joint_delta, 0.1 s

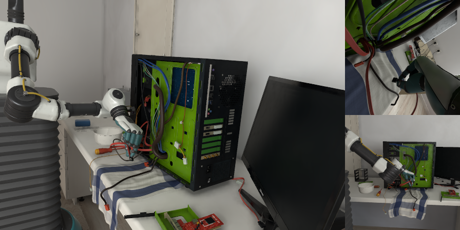R joints -11 53 107 5 -90 72, 337 -574 838, -21 -23 -95, 47 -88 11, 0, tips 15 38 125, 16 55 126, 7 44 65, -10 42 59, -22 41 53. Torso joints 323. Camera -17 -1414 1188, 52 83 -21, 85 -52 6

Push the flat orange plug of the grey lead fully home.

R460517543490544603500t500508498i501494498m500499501r500499501l501500501
